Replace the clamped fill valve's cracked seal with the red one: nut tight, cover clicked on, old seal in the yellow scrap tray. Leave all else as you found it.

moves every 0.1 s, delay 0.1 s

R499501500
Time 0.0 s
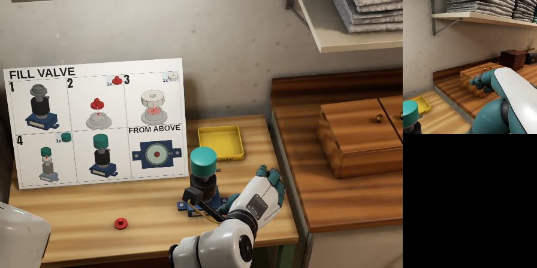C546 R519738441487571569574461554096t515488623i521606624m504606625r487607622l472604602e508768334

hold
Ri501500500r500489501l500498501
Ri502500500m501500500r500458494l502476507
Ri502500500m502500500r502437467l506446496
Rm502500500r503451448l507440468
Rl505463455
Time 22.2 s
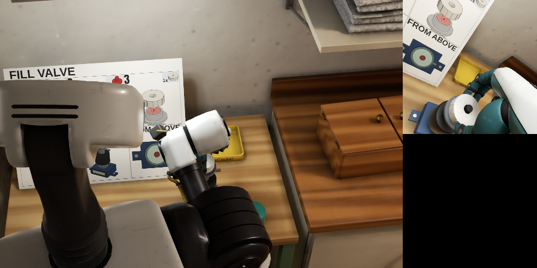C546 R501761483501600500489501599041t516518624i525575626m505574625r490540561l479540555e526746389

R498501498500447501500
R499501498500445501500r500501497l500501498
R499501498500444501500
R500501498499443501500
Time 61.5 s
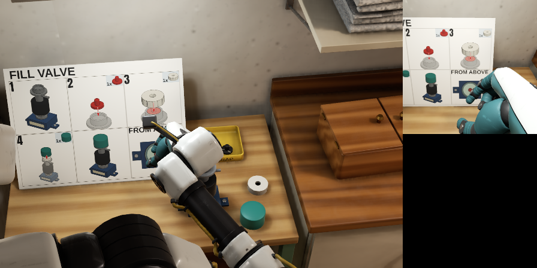C546 R474748475444582513522500598015t515526624i515568626m506543574r490540566l479539560e532728373

R499515496500500501500
R495531492500499503500
R492546489501499504500
R491551488501498504500
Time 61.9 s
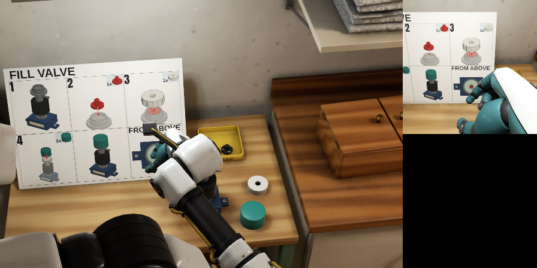C546 R472756473442581512521500598015t515526624i515568626m506543574r490540566l479539560e526735368

R490554487501498505500
R490552487501498505500
R492547488501499504500
R493539491500499503500
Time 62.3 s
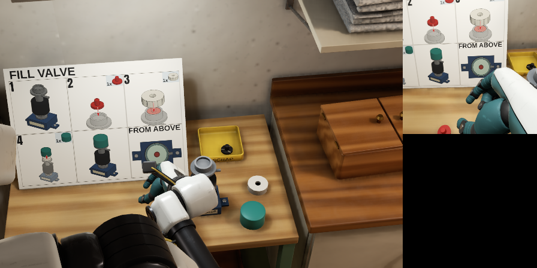C546 R467777468437577511518500598015t515526624i515568626m506543574r490540566l479539560e515743359

R496523494500500502500
hold
R502501499
hold
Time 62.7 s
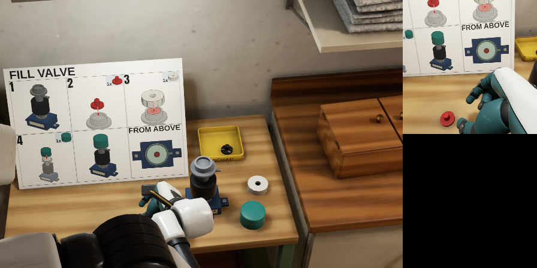C546 R465785466435575512518500598015t515526624i515568626m506543574r490540566l479539560e512744358

hold
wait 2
R503500500
hold
hold
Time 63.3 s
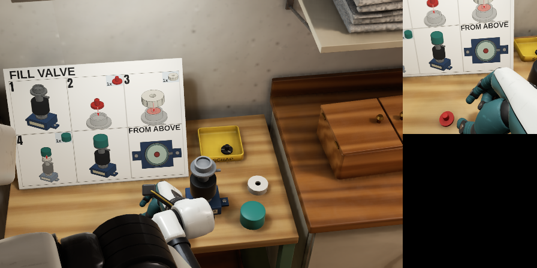C546 R466785466435575512518500598015t515526624i515568626m506543574r490540566l479539560e512744358

hold
R493508500t500501500i500498500
R484516501t500506499i500493499m500500498r500500498l500500499
R477520502t500502500i500497500m500501500r500499500l500499500
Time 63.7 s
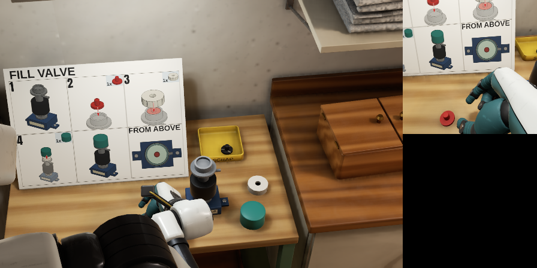C546 R463788467435575511518500598012t515528624i515565625m507543574r490540566l479539559e508746358

R477521502501499500500t501506499i501494499m500500499r500500499l500500499
R481519502t500499500i500501500m500500501r500500501l500500501
R486516502
R493510501
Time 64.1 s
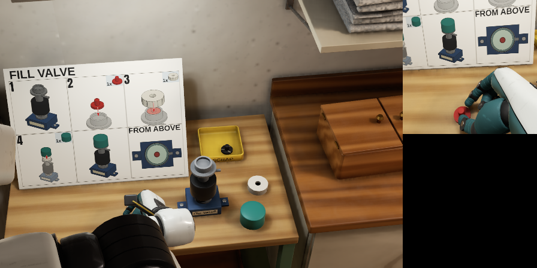C546 R454795468435575511517500599009t515530624i516563625m507543574r490540566l479539560e496749359

Rt500499501
hold
Rt500504500i500496500
Rt500505500
Rt500505500i500496500
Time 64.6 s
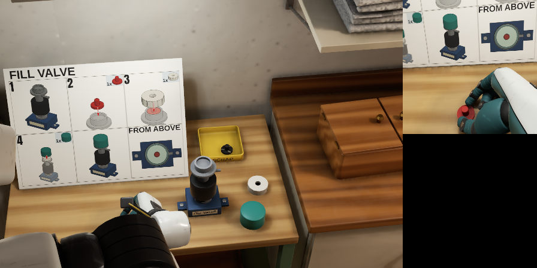C546 R453797468435575512517500599007t515531624i515562625m507543574r490540566l479539560e495750359

Rt500504500i501496500
Rt500504500i501496500
Rt500505500i501495500
Rt500503499i500497499l500500499
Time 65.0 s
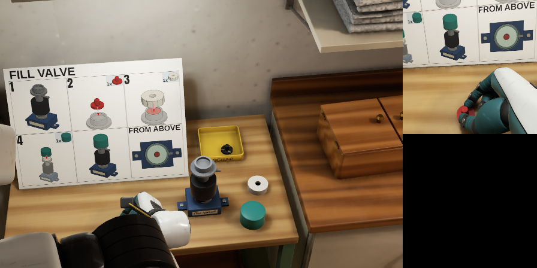C546 R454796468435575512517500599002t515535625i516559626m507543574r490540566l479539560e495750359

Rt501507497i501493497m500500497r500500497l500500497
Rt501508497i501492497l501500497
Rt501507498i501494498m500500497r500500497
Rt500504499i500496499m500500497r500500497l501501498
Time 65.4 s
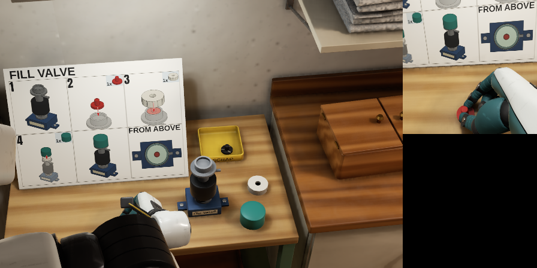C546 R454797468435575512517500599000t515536624i516558625m507544571r490540564l479539557e495750359

Rm500500497
Rr500501498l500501498
hold
R501497500
R501492500
